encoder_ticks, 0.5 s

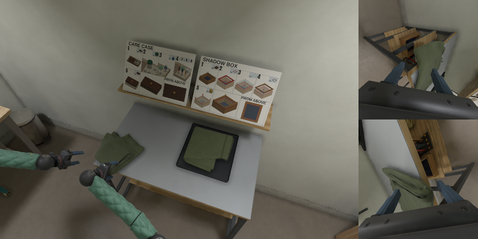R joints 60 32 -68 113 -159 99 169, 817 -79 819, 69 -19 -70, -67 18 -72, 94. L joints 109 48 -125 118 36 -35 -14, 811 151 852, 68 -36 -64, 57 -30 77, 69. Torso joints 542. Base. Camera 314 -666 2101, 61 20 -77, 31 -95 1
2728,2409,1279,3331,240,3169,3967,94,3289,2596,621,3392,2462,1647,1885,69,542,0,0,2048

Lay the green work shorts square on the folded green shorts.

2730,2407,1283,3333,239,3173,3966,65,3289,2596,621,3393,2462,1647,1885,69,542,0,0,2048
